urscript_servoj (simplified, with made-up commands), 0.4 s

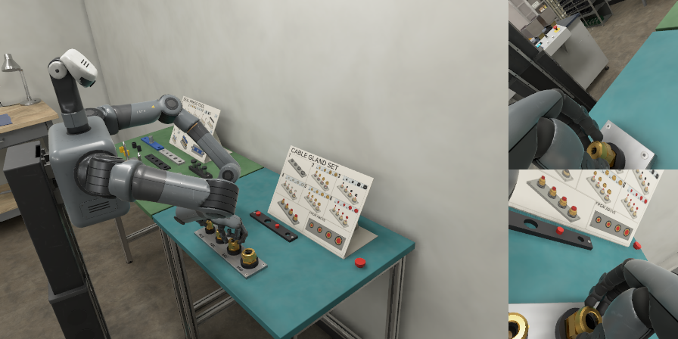R joints 67 44 -109 120 24 -86 136, 446 -74 65, 0 0 -100, 90 -43 0, 32, tips 17 22 124, 26 69 125, 6 70 125, -13 42 57. L joints 85 32 -122 75 -47 73 29, 410 94 62, 0 0 -100, 99 -15 0, 19, tips 17 -27 123, 25 -64 125, 6 -63 124, -14 -43 57. Torso joints 804. Base. Camera 68 -1247 959, 34 82 -45, 90 -42 -9
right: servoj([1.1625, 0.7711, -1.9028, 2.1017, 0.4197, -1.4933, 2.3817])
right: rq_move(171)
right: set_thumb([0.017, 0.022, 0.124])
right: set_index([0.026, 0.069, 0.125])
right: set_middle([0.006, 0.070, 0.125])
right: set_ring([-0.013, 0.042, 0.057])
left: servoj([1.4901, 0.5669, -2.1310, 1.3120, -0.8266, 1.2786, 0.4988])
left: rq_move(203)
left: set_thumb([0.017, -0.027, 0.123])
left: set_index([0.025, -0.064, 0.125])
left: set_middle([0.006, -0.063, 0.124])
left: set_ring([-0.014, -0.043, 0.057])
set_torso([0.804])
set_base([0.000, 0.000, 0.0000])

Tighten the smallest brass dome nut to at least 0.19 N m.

right: servoj([1.2383, 0.8884, -2.0344, 2.1453, 0.2088, -1.1917, 2.1423])
right: rq_move(153)
right: set_thumb([0.017, 0.018, 0.124])
right: set_index([0.026, 0.073, 0.125])
right: set_middle([0.006, 0.074, 0.125])
right: set_ring([-0.013, 0.041, 0.057])
left: servoj([1.4407, 0.6978, -2.0981, 1.3787, -0.7078, 1.1423, 0.7357])
left: rq_move(185)
left: set_thumb([0.017, -0.023, 0.124])
left: set_index([0.025, -0.068, 0.125])
left: set_middle([0.006, -0.067, 0.124])
left: set_ring([-0.014, -0.042, 0.057])
set_torso([0.802])
set_base([0.000, 0.000, -0.0001])
